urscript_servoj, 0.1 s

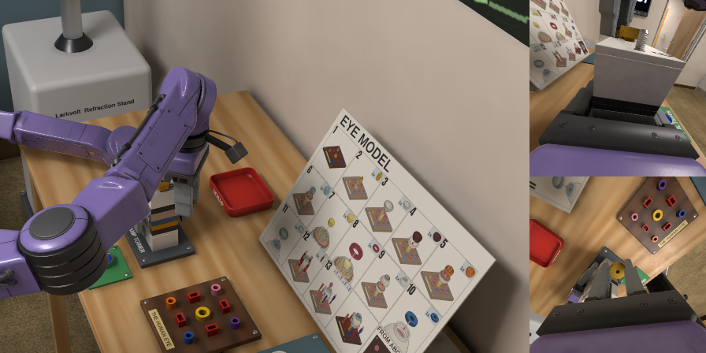R joints 105 25 86 73 -38 -118 -55, 579 -116 155, 0 0 -100, -59 -80 0, 26. L joints 49 29 122 80 122 57 -100, 555 -41 67, 2 -100 -7, -100 -2 0, 74. Torso joints 638. Camera 229 -1090 998, 36 71 -60, 91 -41 6
servoj([1.8295, 0.4431, 1.5001, 1.2803, -0.6608, -2.0674, -0.9661]) # right
rq_move(185) # right
servoj([0.8531, 0.5104, 2.1252, 1.4031, 2.1360, 0.9862, -1.7369]) # left
rq_move(54) # left
set_torso([0.638])

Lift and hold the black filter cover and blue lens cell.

servoj([1.8396, 0.4670, 1.3549, 1.3154, -0.7175, -1.8747, -0.4511]) # right
rq_move(218) # right
servoj([0.8529, 0.5094, 2.1241, 1.4053, 2.1355, 0.9828, -1.7345]) # left
rq_move(152) # left
